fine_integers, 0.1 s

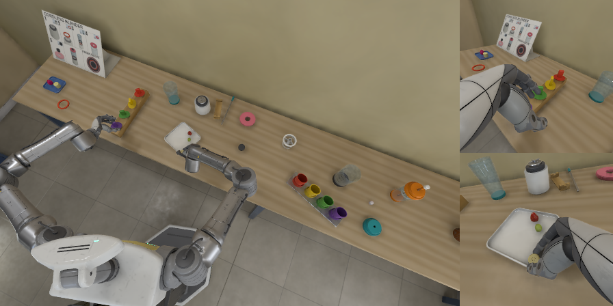R 654 -15 25, 9 67 -74, 89 -39 -24, 11, tips 15 31 135, 16 68 136, 7 47 80, -11 43 71. L 699 343 182, 44 -47 -77, -74 -68 0, 51, tips 13 -17 134, 25 -84 136, 7 -85 136, -11 -85 131. Base. Camera 173 -336 1365, 36 3 -93, 14 -99 2
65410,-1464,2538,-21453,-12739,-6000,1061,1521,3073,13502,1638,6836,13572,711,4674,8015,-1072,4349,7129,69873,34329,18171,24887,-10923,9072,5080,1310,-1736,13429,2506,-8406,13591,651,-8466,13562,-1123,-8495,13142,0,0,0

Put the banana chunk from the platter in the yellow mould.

65371,-1526,2744,-21453,-12736,-5993,0,1621,3673,13302,1738,6336,13472,711,4674,7715,-1072,4349,6829,69876,34325,18177,24889,-10924,9068,5118,1312,-1695,13427,2508,-8388,13590,647,-8488,13558,-1120,-8465,13144,-1,-13,1
